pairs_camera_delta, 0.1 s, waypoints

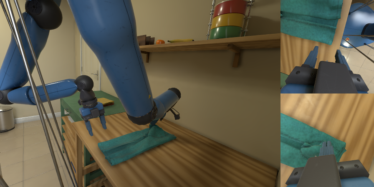R 78 176 793, -43 76 49, 32 -38 87, 2. L -202 170 620, 17 95 28, -77 30 -56, 56. Base. Camera 397, 8 -98 -21

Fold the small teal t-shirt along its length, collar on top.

R: position x=-2 y=+2 z=+1 rotation rx=-0.4 ry=+0.4 rz=+2.3 grip=+3 | L: position x=+0 y=+0 z=-1 rotation rx=-0.2 ry=+0.0 rz=+0.1 | base forward=+0 left=+0 turn_left=+0.0
